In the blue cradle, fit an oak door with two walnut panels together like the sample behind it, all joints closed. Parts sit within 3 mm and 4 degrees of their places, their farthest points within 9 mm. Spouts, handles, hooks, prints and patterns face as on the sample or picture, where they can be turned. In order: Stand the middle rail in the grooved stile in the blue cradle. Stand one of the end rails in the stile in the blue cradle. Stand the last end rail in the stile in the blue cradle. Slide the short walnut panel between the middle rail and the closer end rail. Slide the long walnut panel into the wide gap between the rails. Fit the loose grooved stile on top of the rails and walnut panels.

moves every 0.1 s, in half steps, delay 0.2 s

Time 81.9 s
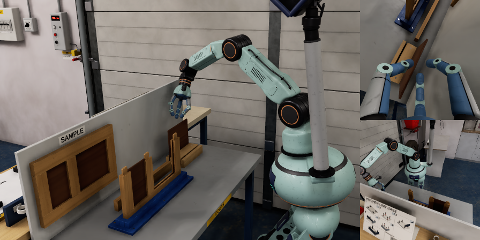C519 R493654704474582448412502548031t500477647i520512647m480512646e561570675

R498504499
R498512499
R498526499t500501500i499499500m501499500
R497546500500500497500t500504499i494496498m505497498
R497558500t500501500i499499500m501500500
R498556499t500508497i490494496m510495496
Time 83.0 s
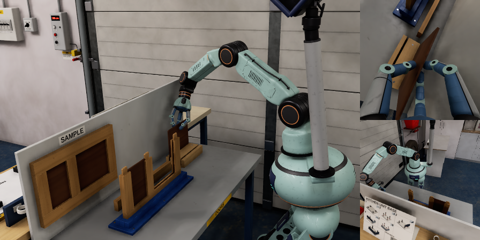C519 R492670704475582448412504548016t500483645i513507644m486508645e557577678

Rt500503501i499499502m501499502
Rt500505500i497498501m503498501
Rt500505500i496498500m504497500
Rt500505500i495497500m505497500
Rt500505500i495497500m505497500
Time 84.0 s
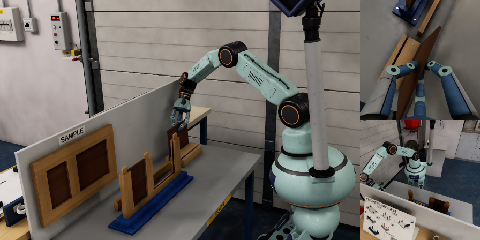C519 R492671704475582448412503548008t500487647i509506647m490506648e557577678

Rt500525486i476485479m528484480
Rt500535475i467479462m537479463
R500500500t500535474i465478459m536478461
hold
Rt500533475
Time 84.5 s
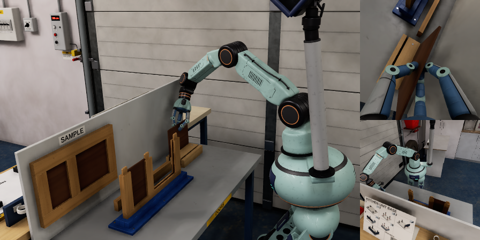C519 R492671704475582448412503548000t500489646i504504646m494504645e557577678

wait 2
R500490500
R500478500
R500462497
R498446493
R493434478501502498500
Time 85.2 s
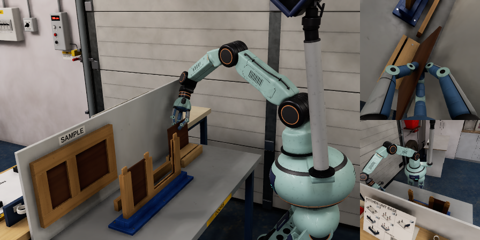C519 R492669704475582448412503548000t500489646i504504645m495505645e557576678

R488428460
R482430439503502500500
R478434425504504498500
R476438412
R476442409
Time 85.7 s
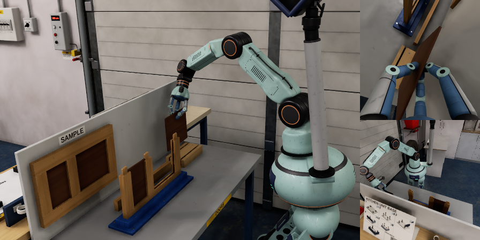C519 R490652695474583450413503550000t500489646i504504645m495505645e560565669

R476444409500500500500
R477446411503500500500
R480448408502500501500
R480448405500500503500
R481450406500500503500
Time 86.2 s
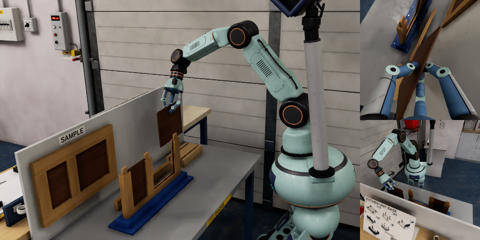C519 R483636671474585453414502551000t500489646i504504645m495505645e564552652

R484452406500498503500
R485452405499498504500
R487454403499498504500
R488458404499498504500
R491460401497496503500
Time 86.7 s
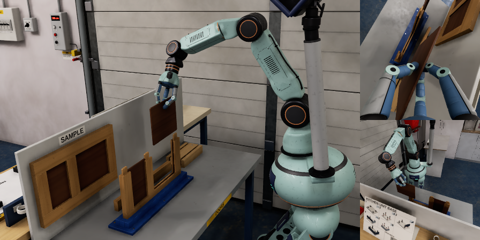C519 R478623644472584454414499550000t500489646i504504645m495505645e571544639

R494470410496496502500
R498478418494498500500
R499490443
R501496466497498500500
R500500484
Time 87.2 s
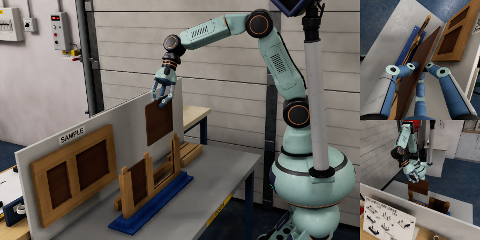C519 R477614619472583451413499548000t500489646i504504645m495505645e576540630

R501500496
hold
hold
R500500500
R500502500
R502504501
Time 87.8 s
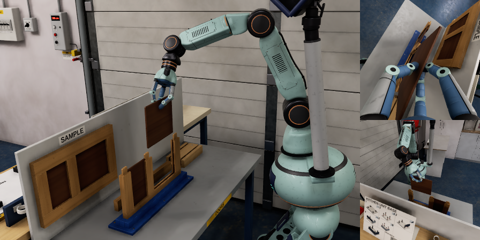C519 R477613614472582450412499548000t500489646i504504645m495505645e577540629

R502506501501502498500
R502508501
R502510501
R500510500
R500510500
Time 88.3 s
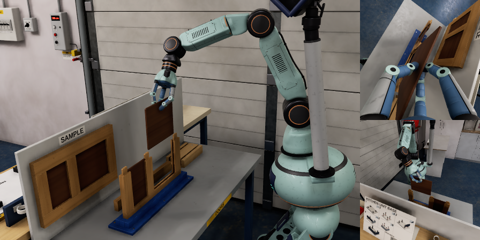C519 R477615614472583451412500548000t500489646i504504645m495505645e576540629

R500510500
R500510500
R500510500
R500510500
R500512500
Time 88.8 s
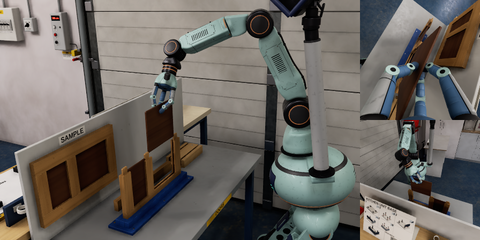C519 R477618614472583451413500548000t500489646i504504645m495505645e576540629

R500512500
R500510500
R502510501
R502510501
R500510500
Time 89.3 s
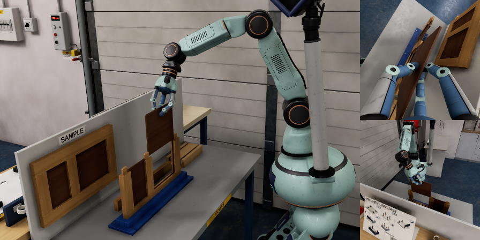C519 R477621614472583451413499548000t500489646i504504645m495505645e575541629

R500510500
R500508500
R500504500
hold
R500500500
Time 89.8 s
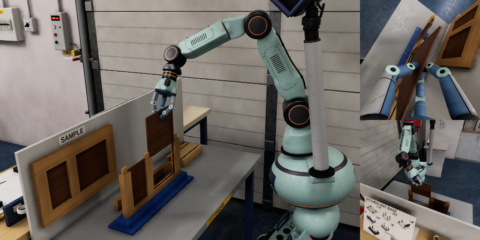C519 R477624614472583451412499548000t500489646i504504645m495505645e574541630

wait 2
R500512500
R500526500
R500548500
R502566501
R502574501
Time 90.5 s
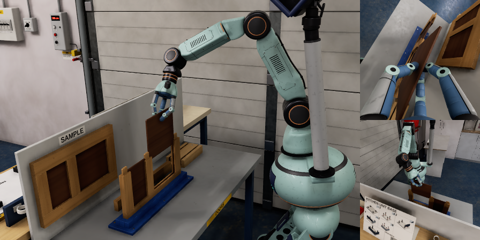C519 R477627614472583451412499548000t500489646i504504645m495505645e573542630

R500576500
R500576500
R500574500
R503566500
R502556501
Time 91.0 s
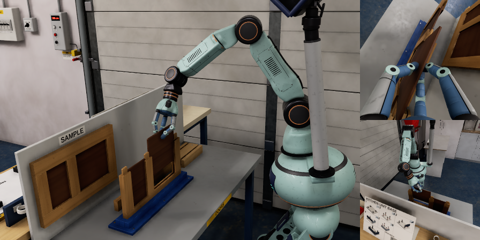C519 R477647614472582451412500548000t500489646i504504645m495505645e565546632

R502540501
R500528500
R500518500
R501512498
R500506500
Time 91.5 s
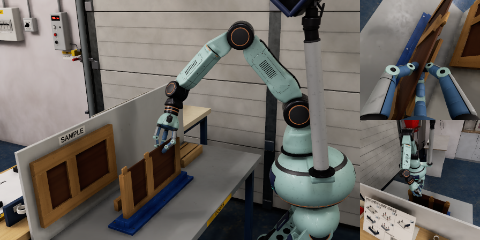C519 R477661614472583451412499548000t500489646i504504645m495505645e558551633

R500504500
Rm535478462
hold
R500500500
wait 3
R500500500
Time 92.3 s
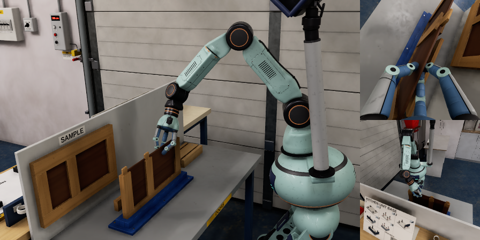C519 R477662614472583451413499548000t500489646i504504645m495505644e558552633

hold
Ri466478460
Ri467478460m534478462
Rt500531477i468478462m532479464
Rt500516491i484488485m516488486
Rt500499500i503500500m497500500
Rt500498500i506501500m494501500
Rt500496500i507502501m492502501
Rt500491500i514505501m487505501
Rt500490500i514506501m488505502
Rt500495500i509504500m493503501
Rt500500501i503501500m498501501
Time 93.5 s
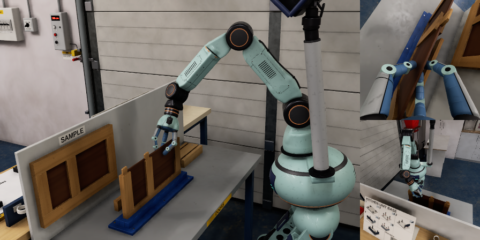C519 R477662614472583451413499548020t500481646i515508646m484508645e558552633

Rt500502500i499500500
Rt500501500
Rm501500500
hold
Rm501500500
R500496500i499499500
R500490500m501500500
R500474500m501500500
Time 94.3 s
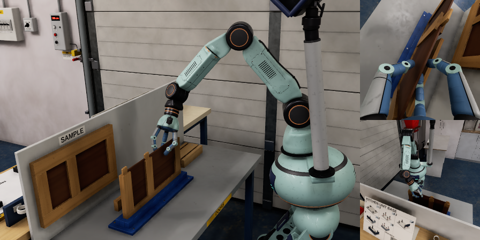C519 R477662614472583451413499548028t500479646i520511646m480510646e558552633

R500458500
R496446502
R489442506t500498500i501501500m499501500
R474454517t500487500i511507500m489507500
R455474527498500499500t500487500
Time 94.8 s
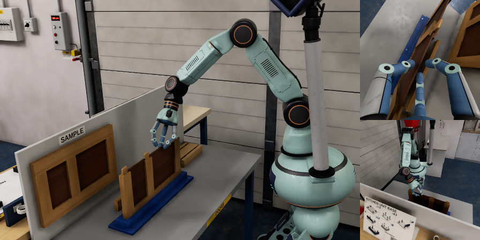C519 R477653615472583451413499549027t500479646i519510646m481510646e562548632

R439504536
R432532541
R437558538
R447576530499502502500
R464588519
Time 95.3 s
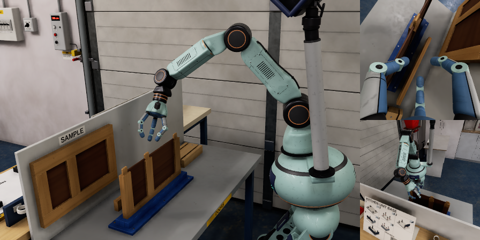C519 R464650622473583450412501548052t500466646i529517646m471517646e554555636

R481596510
R492594503
R500590500
R504570498
R504546498500502500500
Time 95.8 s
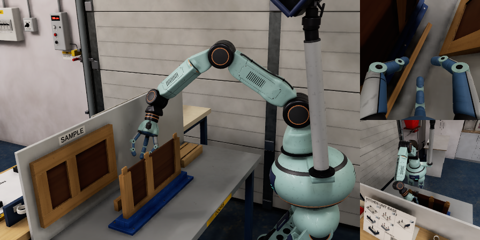C519 R455674627473582450413501549053t500466646i530517646m470517646e540571641

R501524498
hold
hold
R500500500
R500510500
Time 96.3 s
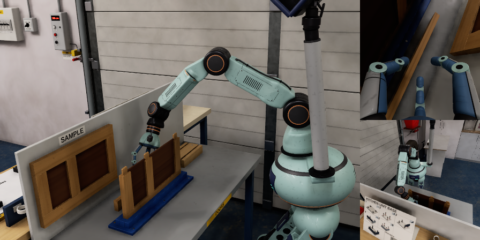C519 R456685627472582450413501550053t500466646i530517646m470517646e537577642

R500524500
R500544500499500502500t500505499i494497499m506496499
R500556500t500504500i497498500m504498500
R500556503t500504500i497498500m503498500
R502550501502500501500t500506499i493496498m508495498
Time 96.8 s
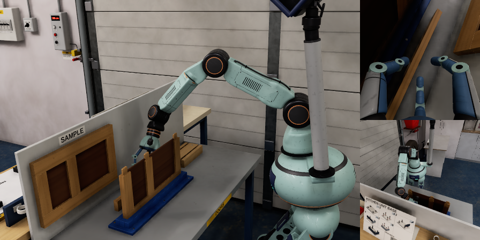C519 R456690627472582450413501550050t500467646i529517646m472517646e535580642

R500534500t500515495i481489492m519489492
R500518500t500503499i497498499m504498499
R500508500t500495502i506504503m493504503
Rt500493503i512506505m487506505
Ri507504503m492504503
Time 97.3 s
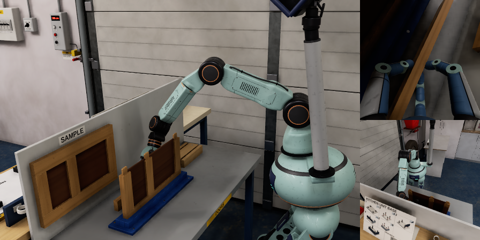C519 R456701627471582450413500549023t500477644i515510642m486510643e532587643

Rt500505501i496498501m504497501
Rt500513500i489494500m511493500
Rt500514499i489493499m512493499
Rt500505498i495497498m506497497
Rt500516491i482488488m519488487
